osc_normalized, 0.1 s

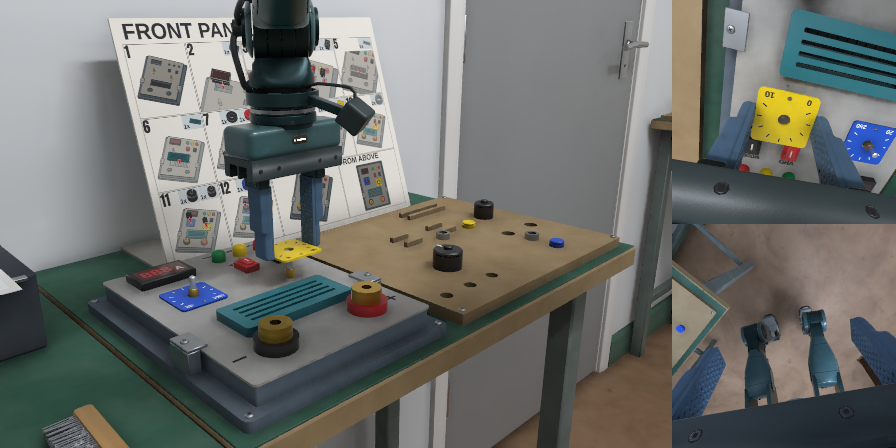R 412 -63 270, 0 0 -100, 0 -100 0, 110. L 278 541 59, 0 0 -100, -56 83 0, 49. Base. Camera -338 581 269, 94 -14 -30, -15 -99 -1

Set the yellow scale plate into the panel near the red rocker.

[0.000, 0.000, 0.000, 0.000, 0.000, 0.000, -1.00, 0.000, 0.000, 0.000, 0.000, 0.000, 0.000, 0.29, 0.000, 0.000, 0.000]
